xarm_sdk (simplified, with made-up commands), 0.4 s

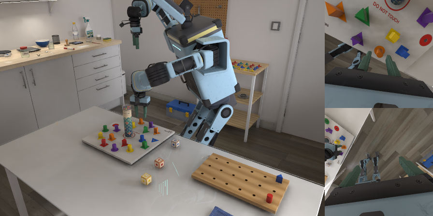R 361 -237 425, 0 0 -100, 0 -100 0, 110. L 403 99 74, 0 0 -100, 84 -54 0, 42. Base. Camera 615 1527 778, -21 -88 -42, -97 24 -1
right.set_servo_cartesian([361.1, -237.5, 425.2, -179.9, -0.1, 0.1])
right.set_gripper_position(850)
left.set_servo_cartesian([402.8, 99.3, 74.1, -179.8, -0.1, 57.1])
left.set_gripper_position(322)
base.move(0.0, 0.0, 0.0)

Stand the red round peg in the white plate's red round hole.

right.set_servo_cartesian([360.9, -237.2, 425.3, -179.9, -0.1, 0.1])
left.set_servo_cartesian([375.1, 162.2, 130.2, -179.7, -0.5, 58.9])
base.move(0.1, -0.1, 0.0)
